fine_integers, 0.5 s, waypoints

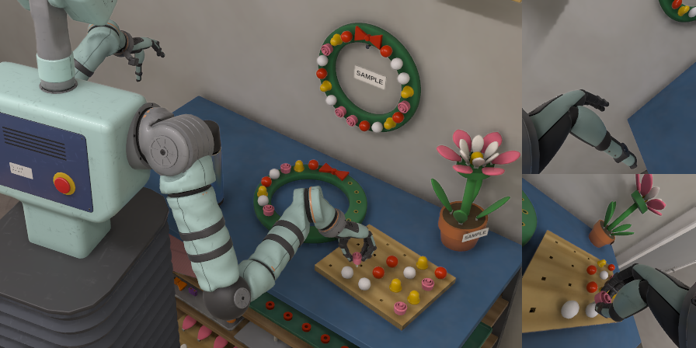R 291 -529 787, -2 -15 -99, 53 -84 11, 14, tips 13 25 104, 19 51 105, 5 51 105. L 570 146 970, 25 -5 -97, -95 16 -26, 81, tips 13 10 103, 18 -89 104, 3 -90 105. Base. Camera -930 -814 2021, 72 31 -63, 39 -92 0
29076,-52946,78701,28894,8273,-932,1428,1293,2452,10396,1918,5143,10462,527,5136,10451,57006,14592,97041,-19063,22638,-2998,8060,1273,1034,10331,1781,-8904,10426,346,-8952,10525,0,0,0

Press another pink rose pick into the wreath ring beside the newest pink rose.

33948,-42370,78874,27394,12238,-600,15,1405,4302,9804,1831,4152,10163,426,4089,10051,57020,14601,97085,-19067,22642,-3009,8060,1274,1033,10331,1781,-8904,10426,346,-8952,10525,1,17,4
